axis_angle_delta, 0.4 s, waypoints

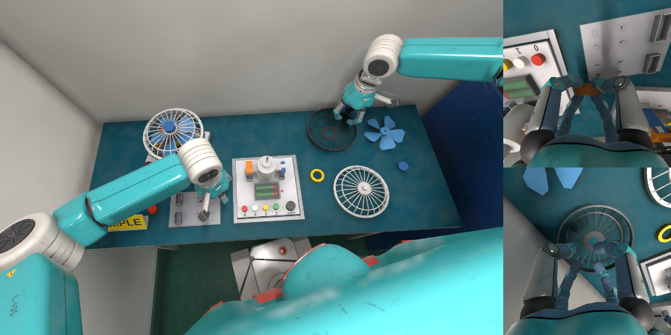R 485 -295 96, -1 1 -100, 0 100 1, 30, tips 0 -22 123, 21 0 123, 0 21 123, -21 0 123. L 373 143 72, 1 0 -100, -39 92 0, 21, tips 0 17 122, 17 0 122, 0 -17 122, -17 0 122. Base. Camera 168 91 694, 37 -9 -93, -29 -96 -2

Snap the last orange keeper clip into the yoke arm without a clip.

right position: 0.0 0.0 0.0; gripper: 3.0; thumb: 0.0 0.0 0.0; index: 0.0 0.0 0.0; middle: 0.0 0.0 0.0; ring: 0.0 0.0 0.0
left position: -2.1 -12.3 9.1; rotation: 0.00 0.01 1.00 7.0; gripper: 0.6; thumb: 0.0 -2.1 -1.3; index: -3.2 0.0 -2.3; middle: 0.0 3.2 -2.3; ring: 3.1 0.0 -2.3
base: 0.0 0.0 0.0
